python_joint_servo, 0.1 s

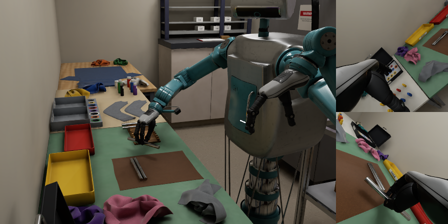R joints 45 49 -63 113 28 -40 35, 496 -129 60, 24 17 -96, 78 55 29, 8, tips 15 32 124, 21 55 125, 5 56 126. L joints -3 60 63 135 84 -113 19, 292 442 312, 0 0 -100, -100 0 0, 96, tips 15 12 123, 21 -106 124, 4 -106 125. Torso joints 340. Base. Camera 749 1102 589, -27 -91 -31, -96 28 0
right.servo_j([0.782, 0.855, -1.104, 1.972, 0.496, -0.694, 0.602])
right.gripper.move(0.008)
right.move_thumb(0.015, 0.032, 0.124)
right.move_index(0.021, 0.055, 0.125)
right.move_middle(0.005, 0.056, 0.126)
left.servo_j([-0.061, 1.053, 1.096, 2.358, 1.465, -1.968, 0.337])
left.gripper.move(0.096)
left.move_thumb(0.015, 0.012, 0.123)
left.move_index(0.021, -0.106, 0.124)
left.move_middle(0.004, -0.106, 0.125)
torso.move(0.340)
base.move(0.000, 0.000, 0.000)

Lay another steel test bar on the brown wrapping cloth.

right.servo_j([0.667, 0.686, -1.019, 1.986, 0.187, -0.876, 0.795])
right.gripper.move(0.000)
right.move_thumb(0.017, 0.052, 0.118)
right.move_index(0.020, 0.043, 0.120)
right.move_middle(0.005, 0.048, 0.122)
left.servo_j([-0.061, 1.052, 1.096, 2.358, 1.465, -1.969, 0.337])
